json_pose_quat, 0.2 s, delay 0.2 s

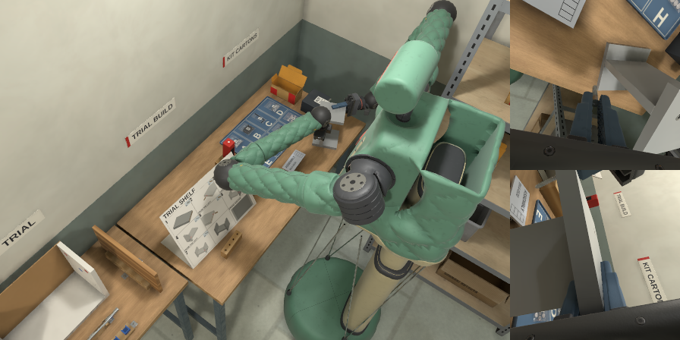R 377 -524 1014, 69 72 -1, 1 0 100, 16. L 364 -353 997, -4 -35 -94, 21 -92 34, 8. Base. Camera 39 1030 2596, 25 -53 -81, -88 -47 4
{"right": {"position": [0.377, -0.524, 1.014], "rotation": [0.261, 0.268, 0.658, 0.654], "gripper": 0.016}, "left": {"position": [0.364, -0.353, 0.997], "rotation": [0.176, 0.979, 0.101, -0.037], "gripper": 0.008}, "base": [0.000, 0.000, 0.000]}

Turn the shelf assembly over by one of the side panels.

{"right": {"position": [0.377, -0.523, 1.011], "rotation": [0.258, 0.272, 0.660, 0.651], "gripper": 0.000}, "left": {"position": [0.384, -0.322, 1.093], "rotation": [0.240, 0.970, -0.032, 0.002], "gripper": 0.000}}
